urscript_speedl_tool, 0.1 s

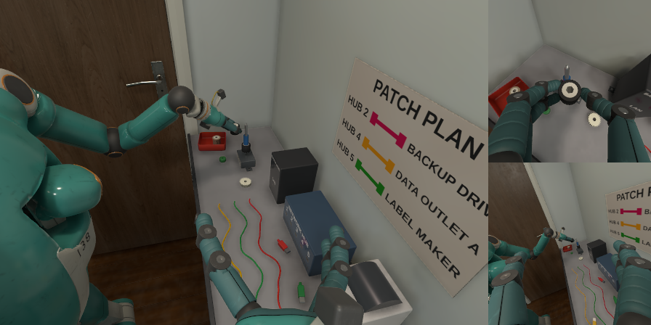R 30 245 183, -4 7 100, 97 25 2, 126, tips 0 -75 146, 12 74 147, -12 74 147. L -35 470 788, 56 66 50, 66 0 -75, 27, tips 0 23 145, 12 -21 147, -12 -21 146. Base. Camera 1411, 0 62 79, 100 0 0

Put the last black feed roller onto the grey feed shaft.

speedl(in_tool([0.000, 0.000, 0.000, 0.00, 0.00, 0.00]), a=5) # right
rq_move(0) # right
set_thumb([0.000, 0.000, 0.000]) # right
set_index([0.000, 0.000, 0.000]) # right
set_middle([0.000, 0.000, 0.000]) # right
speedl(in_tool([0.142, -0.031, 0.078, -0.24, 0.00, 0.22]), a=5) # left
rq_move(230) # left
set_thumb([0.000, 0.000, 0.000]) # left
set_index([0.000, 0.000, 0.000]) # left
set_middle([0.000, 0.000, 0.000]) # left
set_base([0.000, 0.000, 0.00])
